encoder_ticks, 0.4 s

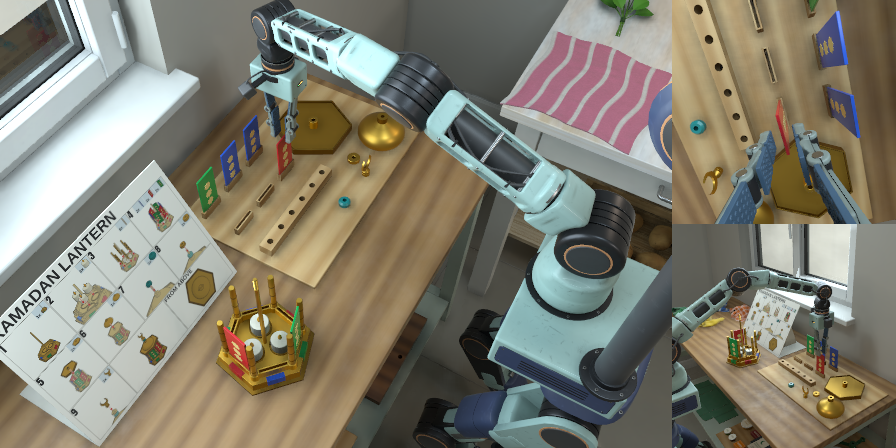R joints -7 59 -34 55 30 73 67, 678 -90 148, 0 0 -100, 100 1 0, 24. Torso joints 344. Base. Camera 70 757 1242, 29 -51 -81, -87 -50 1
1967,2717,1659,2679,2394,2881,2814,24,344,0,0,2048

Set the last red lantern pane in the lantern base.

1964,2731,1666,2704,2400,2845,2812,24,344,0,0,2048
